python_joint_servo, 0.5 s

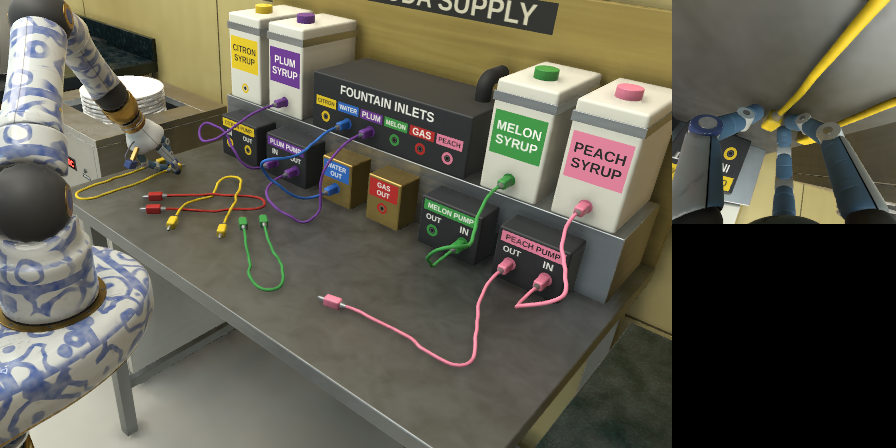R joints -56 48 -11 88 -35 26 -10, 543 404 17, 53 4 -85, -1 100 4, 20, tips 0 -35 147, 8 5 147, -8 5 146. Torso joints 475. Base. Camera -230 -817 648, 66 57 -49, 67 -74 4
arm.servo_j([-0.969, 0.842, -0.187, 1.530, -0.611, 0.446, -0.180])
arm.gripper.move(0.020)
arm.move_thumb(0.000, -0.035, 0.147)
arm.move_index(0.008, 0.005, 0.147)
arm.move_middle(-0.008, 0.005, 0.146)
torso.move(0.475)
base.move(0.000, 0.000, 0.000)

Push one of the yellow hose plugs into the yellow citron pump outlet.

arm.servo_j([-0.967, 0.843, -0.186, 1.528, -0.612, 0.446, -0.182])
arm.gripper.move(0.000)
arm.move_thumb(0.000, -0.025, 0.147)
arm.move_index(0.003, 0.002, 0.147)
arm.move_middle(-0.003, 0.002, 0.146)
